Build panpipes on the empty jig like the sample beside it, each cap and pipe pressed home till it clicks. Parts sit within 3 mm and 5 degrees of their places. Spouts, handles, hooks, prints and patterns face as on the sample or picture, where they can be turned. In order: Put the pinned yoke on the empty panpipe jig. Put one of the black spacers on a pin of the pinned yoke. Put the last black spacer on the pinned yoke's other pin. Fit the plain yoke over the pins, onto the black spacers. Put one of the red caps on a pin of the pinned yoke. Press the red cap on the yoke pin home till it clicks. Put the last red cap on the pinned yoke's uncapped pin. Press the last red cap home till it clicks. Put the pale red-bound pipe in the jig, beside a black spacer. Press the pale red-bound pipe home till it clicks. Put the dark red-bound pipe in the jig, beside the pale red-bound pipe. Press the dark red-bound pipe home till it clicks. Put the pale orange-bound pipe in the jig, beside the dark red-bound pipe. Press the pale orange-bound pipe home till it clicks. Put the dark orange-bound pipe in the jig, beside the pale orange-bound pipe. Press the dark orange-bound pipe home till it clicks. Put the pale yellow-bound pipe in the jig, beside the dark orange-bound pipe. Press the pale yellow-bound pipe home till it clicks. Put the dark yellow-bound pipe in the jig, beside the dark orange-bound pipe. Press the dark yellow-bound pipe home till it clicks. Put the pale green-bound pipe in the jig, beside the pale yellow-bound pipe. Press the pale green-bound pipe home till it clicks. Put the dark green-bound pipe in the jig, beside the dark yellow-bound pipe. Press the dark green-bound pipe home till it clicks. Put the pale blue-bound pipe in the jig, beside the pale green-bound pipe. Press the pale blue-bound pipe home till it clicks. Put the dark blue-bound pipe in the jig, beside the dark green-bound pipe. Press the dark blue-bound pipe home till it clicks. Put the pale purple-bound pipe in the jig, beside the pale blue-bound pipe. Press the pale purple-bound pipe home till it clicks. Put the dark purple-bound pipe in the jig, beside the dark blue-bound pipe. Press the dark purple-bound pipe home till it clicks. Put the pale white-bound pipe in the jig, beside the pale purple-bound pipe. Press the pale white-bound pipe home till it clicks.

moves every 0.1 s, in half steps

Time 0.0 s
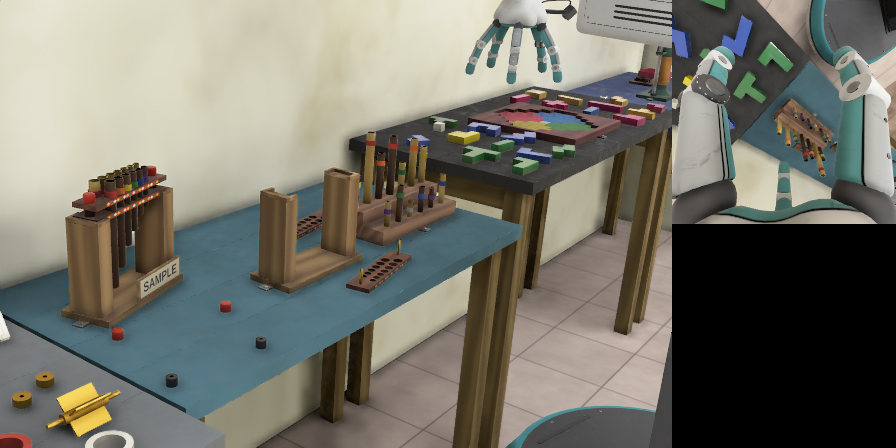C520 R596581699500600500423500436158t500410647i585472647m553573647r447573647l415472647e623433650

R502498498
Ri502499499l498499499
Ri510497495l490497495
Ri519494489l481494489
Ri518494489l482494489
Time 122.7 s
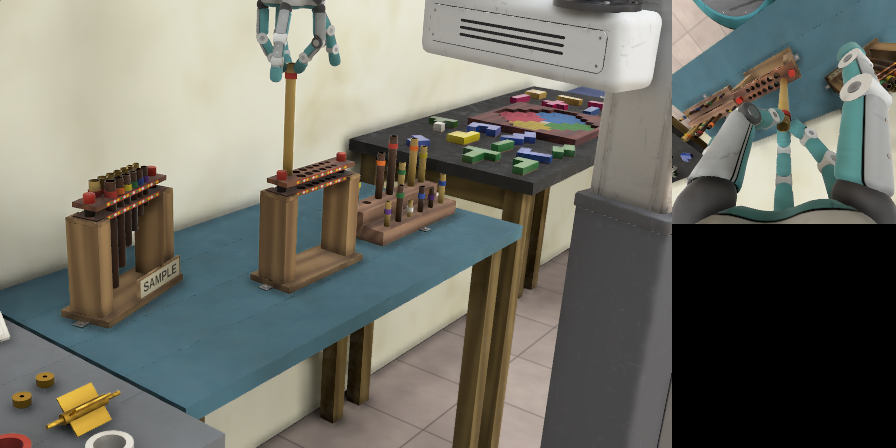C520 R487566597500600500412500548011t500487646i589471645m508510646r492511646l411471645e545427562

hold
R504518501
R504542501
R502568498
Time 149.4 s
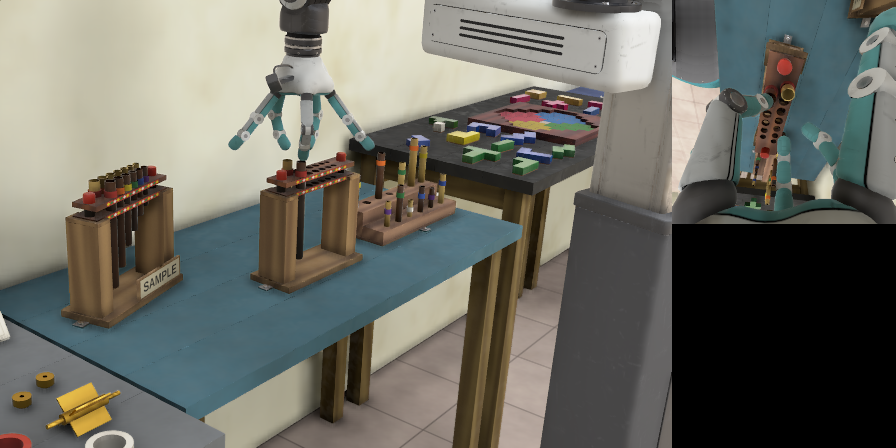C520 R492599605500600499480501598048t500465648i611464631m518525647r482525647l392465633e530447577

R525424534502498500500t500510499m494492500r505493500
R543444557502496500500r506492500
R553476575502496500500t500508499r503495500
R555500584500496500500t500507499m497496499r503496499
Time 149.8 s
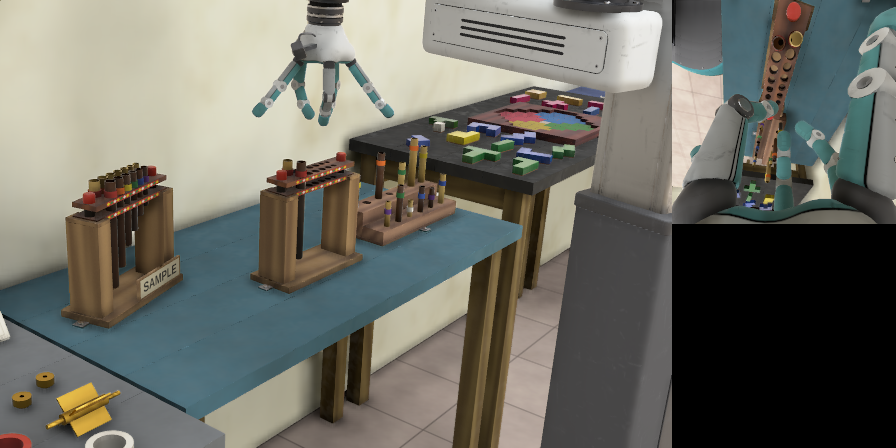C520 R501590619500600500477500597029t500476647i611464631m513518647r487517647l392465633e540440580

R557508585500496500500t500504498l496499496
R559512585500494500500t500508496i499500500m495493497r505494497l498499498
R559512585t500501500i502499498m500499500r501500500l496498496
R559512585502496500500t500504498i501500499m498497498r502497498l497499497
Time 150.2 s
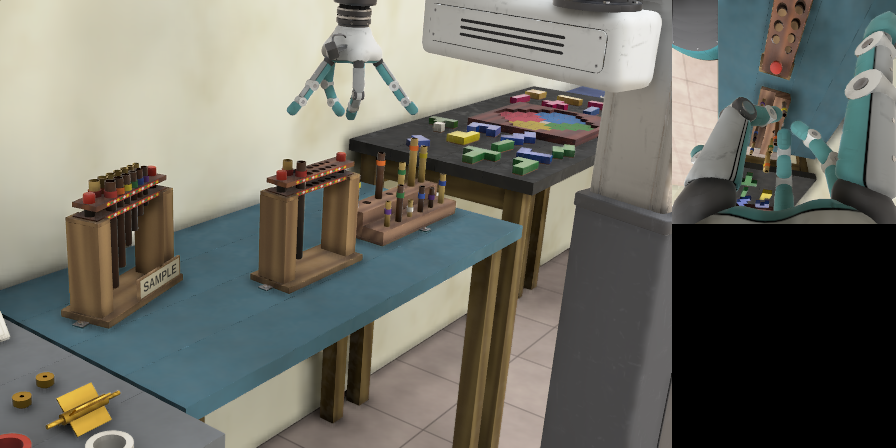C520 R511592635499600500474500596018t500483644i609464633m510514645r490514645l392465633e546445591

R557510585502494498500t500507497i500501500m497495497r503495497l500500499
R557510585500494498500t500498501i503499497m501501501r499501501l496499496
R557512585500496500500t500500501i503499497m499500500r500499500l496499497
R559512585502496500500t500502499i501499499m498498499r502498499l498500498
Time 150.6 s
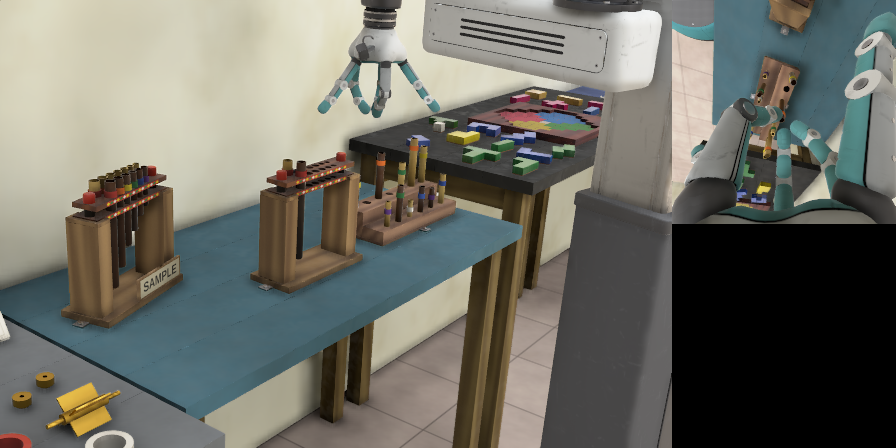C520 R525595657499600500470500595017t500483645i609465633m509513645r490513645l391465633e553451601

R559512585502496500500t500497502i504499496m502503502r498503502l496499496
R557512585500496500500l496499497
R557510585502496498500t500495503i504499496
R557510585502494498500l498499498
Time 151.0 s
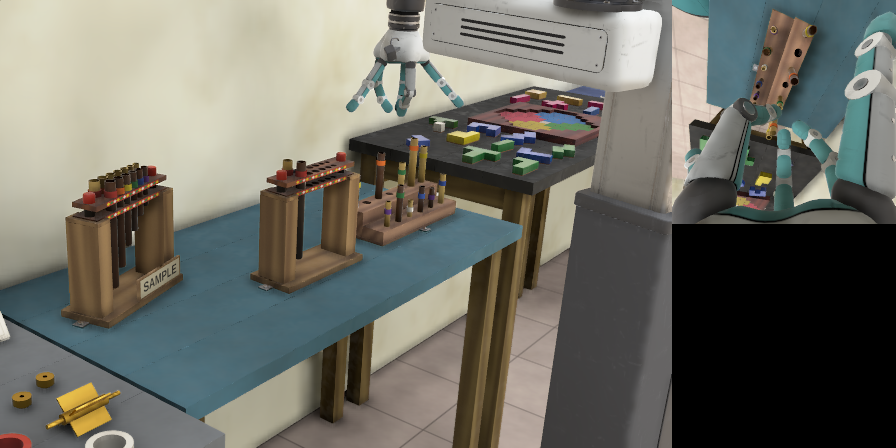C520 R538598676500600500466500594022t500481647i609465633m511515647r489515647l387464629e560460610

R556516580
R549534573500496500500
R538548558l497499497
R523550534502498500500
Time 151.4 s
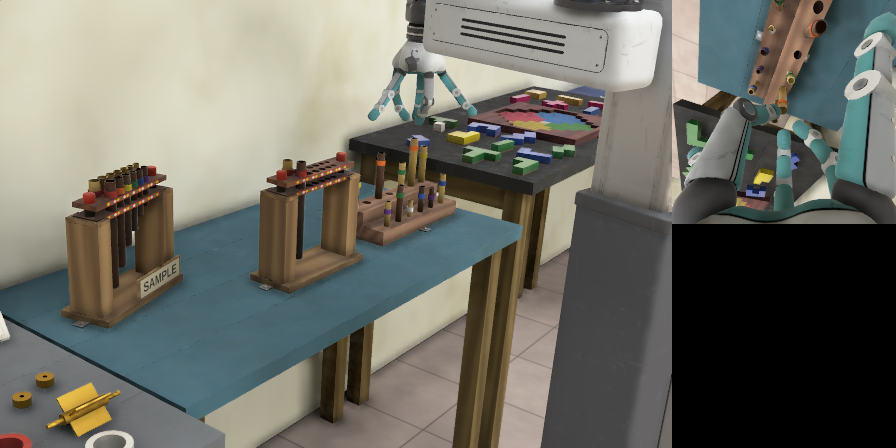C520 R547607691500600499463501593023t500480647i609465633m511515647r489516647l389464631e566474618

R510540512
R502520500l498499498
hold
hold
hold
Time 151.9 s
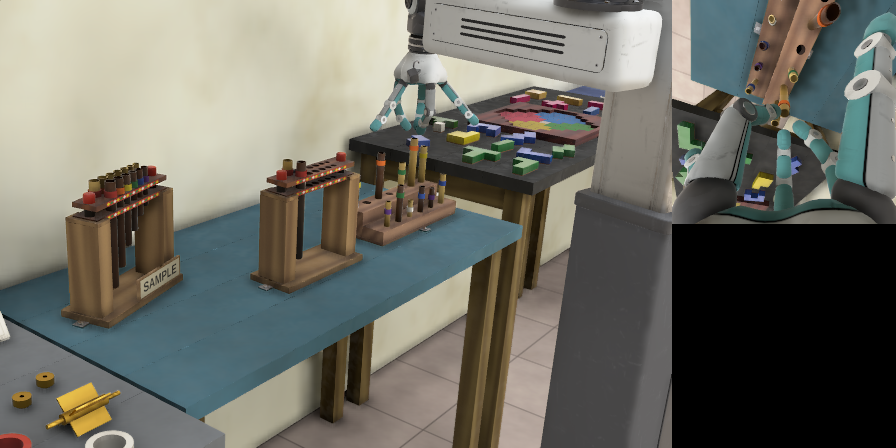C520 R548611692500600500463500593023t500480647i609465633m511515647r489516647l387463629e566479619

hold
hold
R499498496
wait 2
R500500498
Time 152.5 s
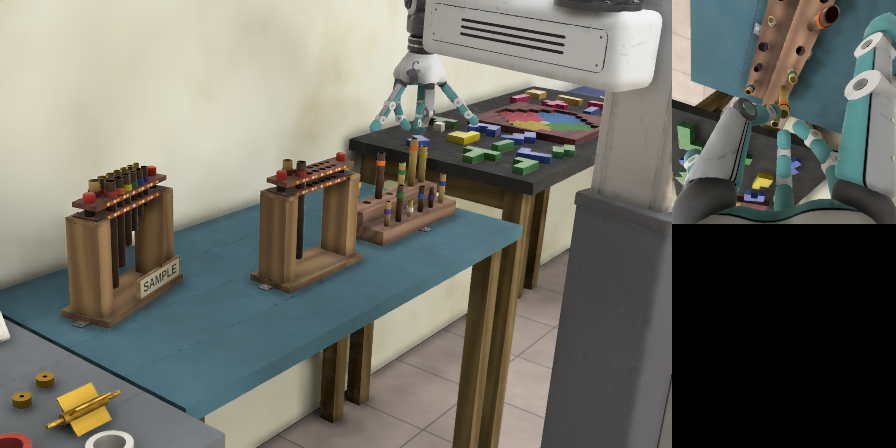C520 R547611692500600500463500593023t500480647i609465633m511515647r489516647l387463629e566478619

R500510498
R500522498
R502528498
R502524498t500502500m499498500r501498500
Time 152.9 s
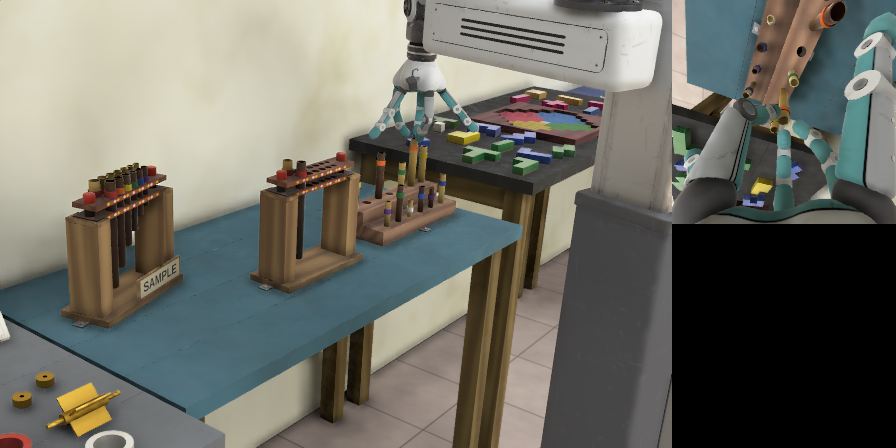C520 R547615692500600500463500593023t500480647i609465633m511515647r489516647l387463629e566482620

R500514498t500506500m497496500r503496500
R500504498r503495500
R500500498t500506500m496495500r504495500
Rt500502499m498498499r501498499
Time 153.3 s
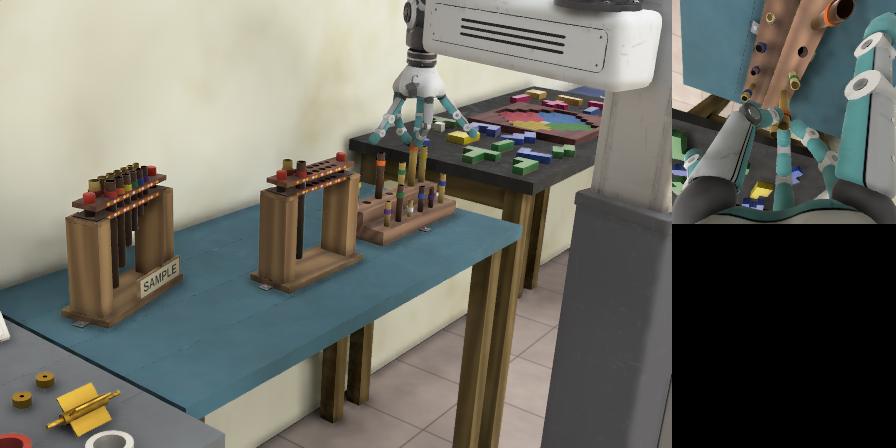C520 R548617692500600500463500593014t500486647i609465633m509512647r491512647l387463629e566484620

Rt500507496i503499497m496495496r504495496l502501502
Rt500512492i499500500m493491493r507491493l505502505
Rt500514491i496501503m492490492r508490492l507503506
Ri495501504r508490493l507502506
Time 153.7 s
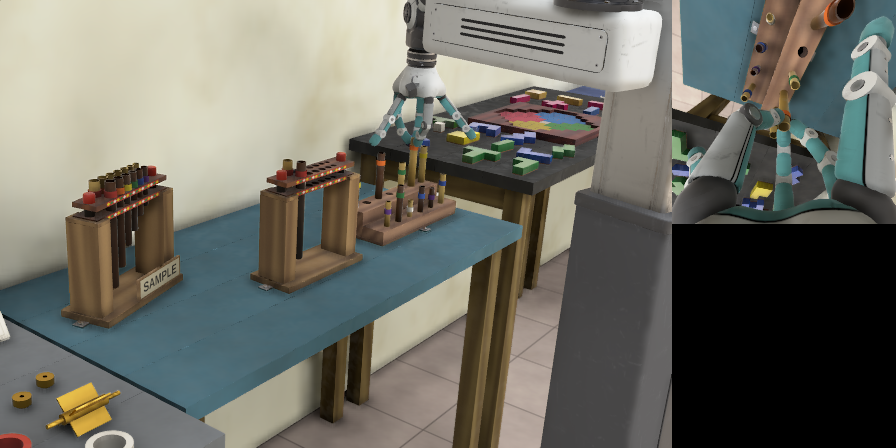C520 R548618692500600500463500593010t500487646i605466636m508511646r492511646l391465633e566484620

R500494498i496501503m492490493l506502505
R500476498l506502505
R500454498i499501501l506502505
R500424500
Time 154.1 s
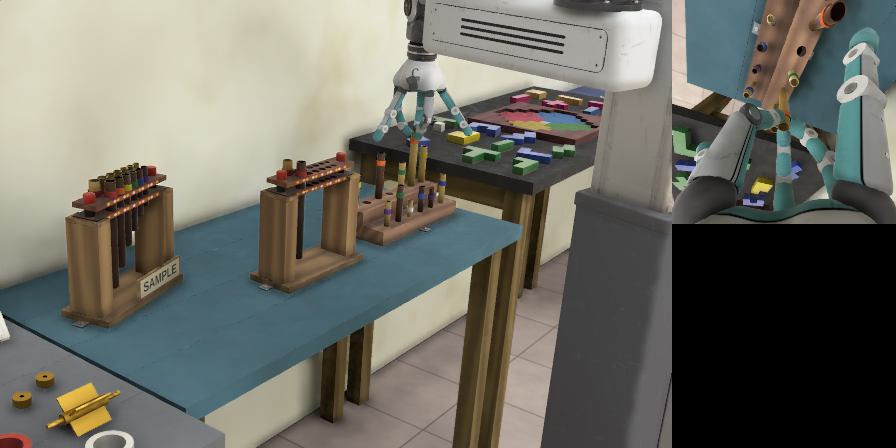C520 R547613692499600500463499593010t500488646i599468640m508511646r492511646l398467638e566480619

R501402496
R495392487500498500500
R484398472500494500500
R469418448498488500500
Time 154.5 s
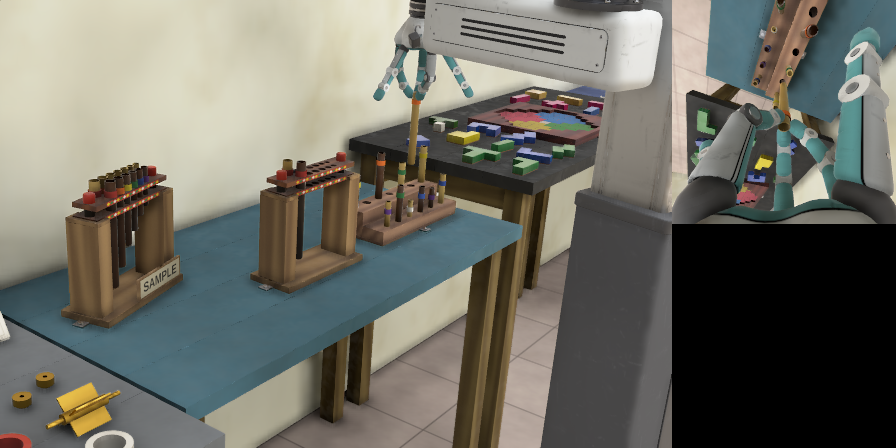C520 R546591689499600501461499592010t500488646i600468640m508511646r492511646l400468640e567462613

R455438426498484500500
R447450416500482500500
R446456414500480500500
R446462412498480500500
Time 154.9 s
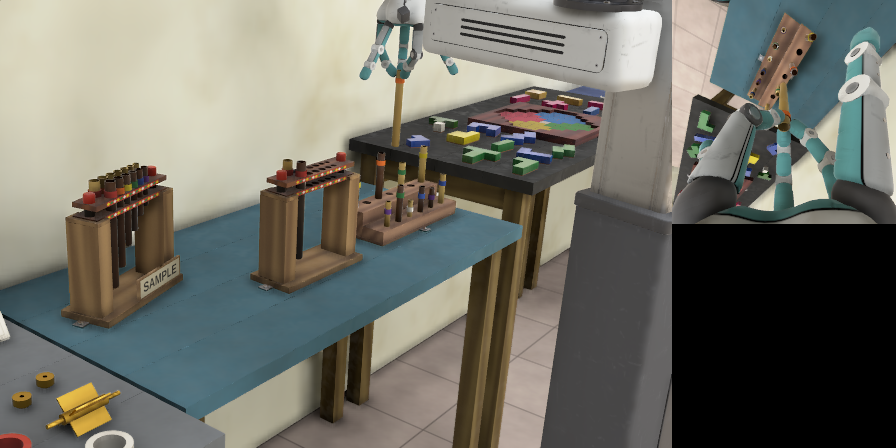C520 R535579672500600501449499586010t500488646i600468640m508511646r492511646l400468640e562447601

R446468412498480500500
R444470412500480500500
R445470410498480500500
R445470410498480500500
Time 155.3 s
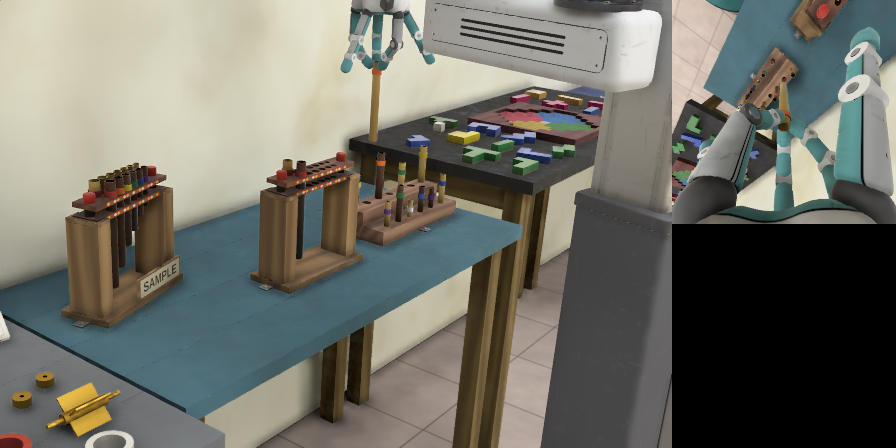C520 R522572652500600501436500577010t500488646i600468640m508511646r492511646l400468640e557437589

R444470412500480502500
R444470412500480502500
R447470410498482500500
R447470410498482500500
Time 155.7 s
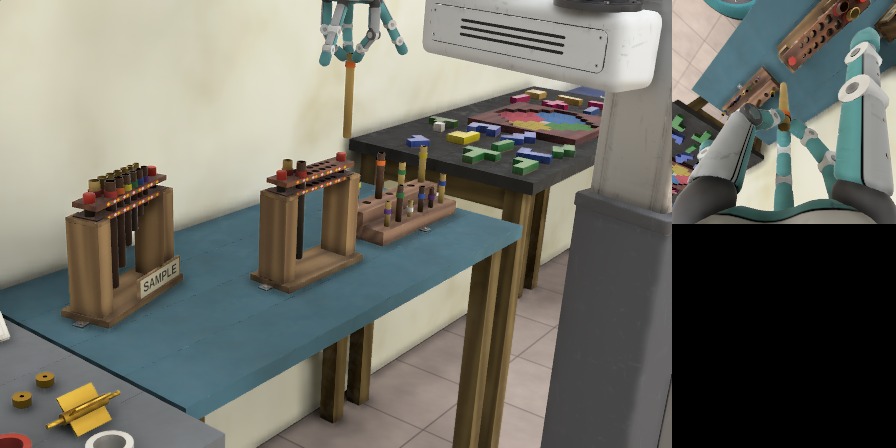C520 R511567634500600501427499568010t500488646i600468640m508511646r492511646l400468640e554429577

R446470412498480502500
R444472412498480502500
R446478412500480500500
R451508419500482500500
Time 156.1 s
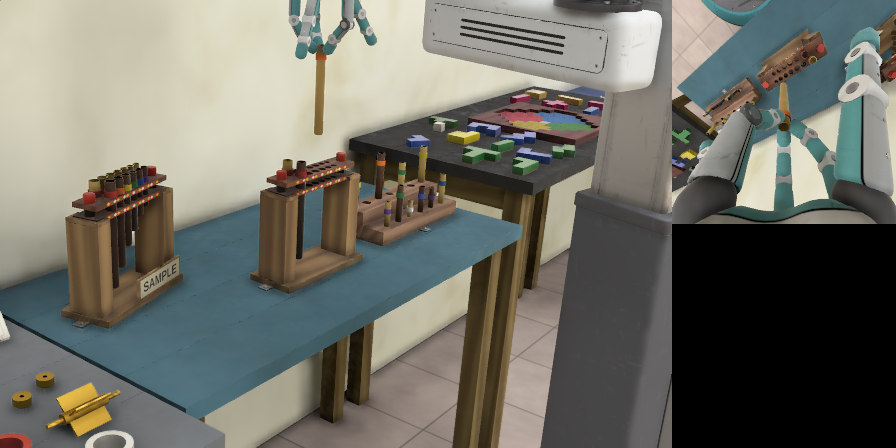C520 R497561612500600501416500555010t500488646i600468640m508511646r492511646l400468640e552425566

R458538431498484502500
R475550457498490502500
R491546484500496502500
R501526496
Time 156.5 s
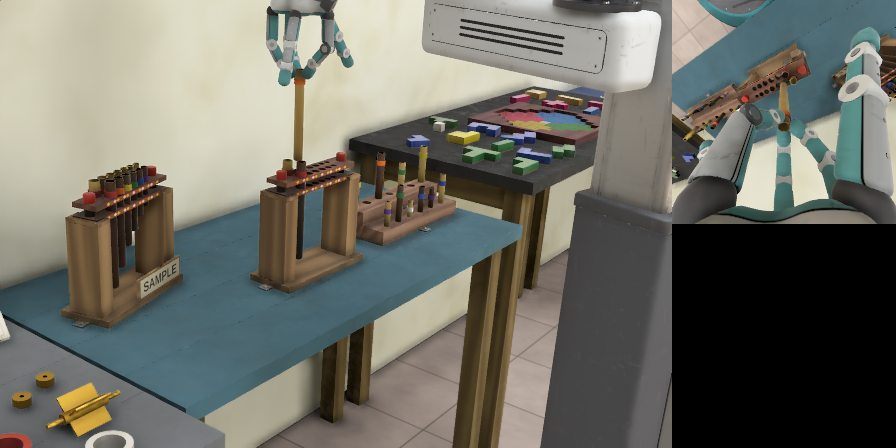C520 R491570602500600501412500548010t500488646i600468640m508511646r492511646l400468640e545429565

R502506498
hold
hold
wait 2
R504498501
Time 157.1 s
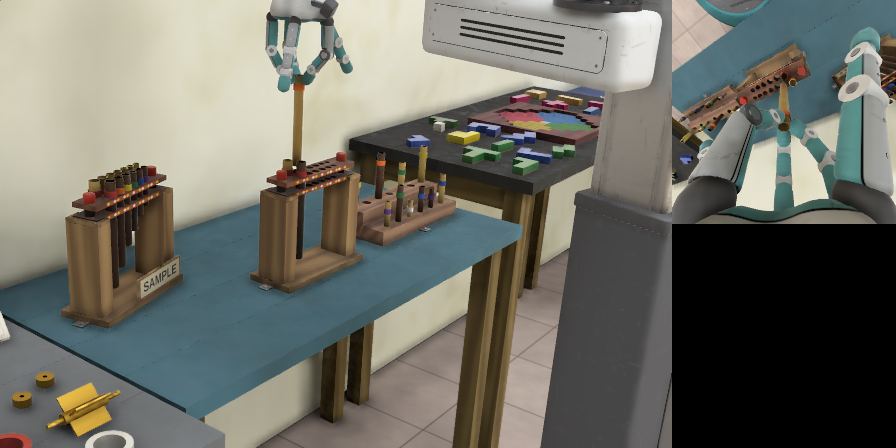C520 R491571602500600500412499548010t500488646i600468640m508511646r492511646l400468640e544429565

hold
R504498501
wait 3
R502502498
R500506498
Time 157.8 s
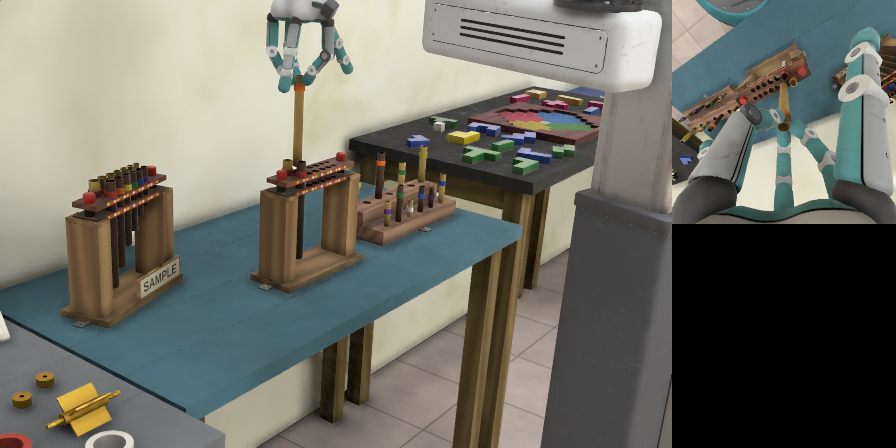C520 R491572602499600500412499548010t500488646i600468640m508511646r492511646l400468640e544429566

R498508498
R498508498
R500510498
R502510498
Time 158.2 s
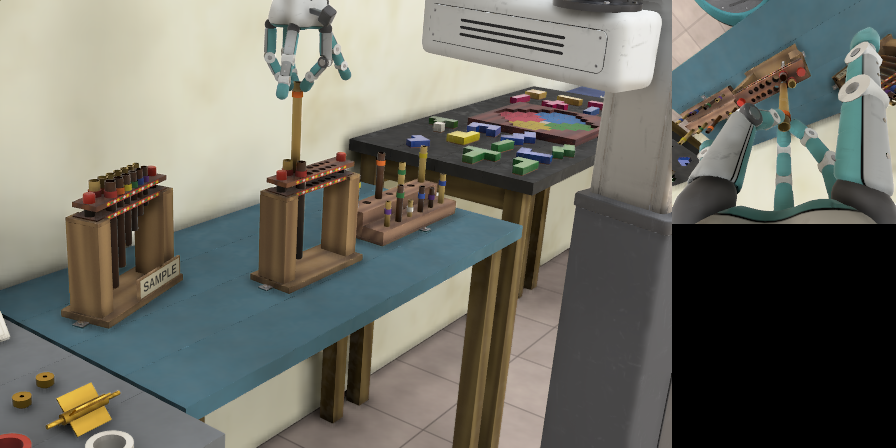C520 R490574601500600500412499548010t500488646i600468640m508511646r492511646l400468640e542431566

R504510499
R504506501
R502502500
hold
hold
